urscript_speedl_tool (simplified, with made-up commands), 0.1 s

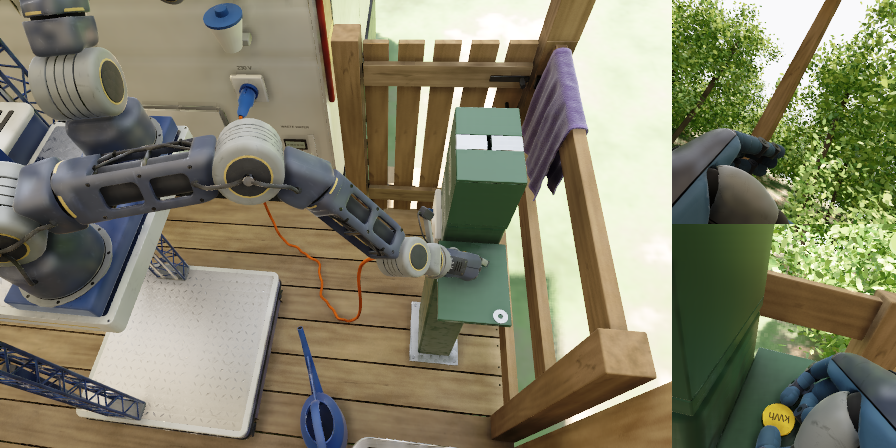R 195 866 441, 21 82 54, 93 1 -38, 13, tips 14 20 91, 14 56 91, 5 37 62, -9 34 55. L -206 437 867, 68 -6 -73, -64 43 -63, 81, tips 13 10 103, 18 -89 104, 3 -89 105, -11 -90 102. Camera 1757, -8 85 53, 100 9 0

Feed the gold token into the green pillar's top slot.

right: speedl(in_tool([0.000, 0.000, 0.000, 0.00, 0.00, 0.00]), a=5)
right: rq_move(228)
right: set_thumb([0.000, 0.000, 0.000])
right: set_index([0.000, 0.000, 0.000])
right: set_middle([0.000, 0.000, 0.000])
right: set_ring([0.000, 0.000, 0.000])
left: speedl(in_tool([0.000, 0.000, 0.000, 0.00, 0.00, 0.00]), a=5)
left: rq_move(0)
left: set_thumb([0.000, 0.000, 0.000])
left: set_index([0.000, 0.000, 0.000])
left: set_middle([0.000, 0.000, 0.000])
left: set_ring([0.000, 0.000, 0.000])
